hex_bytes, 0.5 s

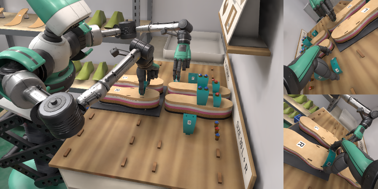R 11 473 865, 0 100 0, 23 0 97, 65, tips 15 6 125, 23 85 125, 7 85 125, -10 43 56, -22 41 51. L 174 510 1069, 0 100 0, 21 0 98, 86, tips 15 4 125, 24 -98 126, 6 -98 126, -10 -40 66, -21 -39 59. Base. Camera 581, 0 51 86, 100 0 0

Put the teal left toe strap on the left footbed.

7F480985880080080E7A58008008008008008008008008008008008008008008007FE7FF9917EB8228011A0800800800800800800800800800800800800800800800800800800
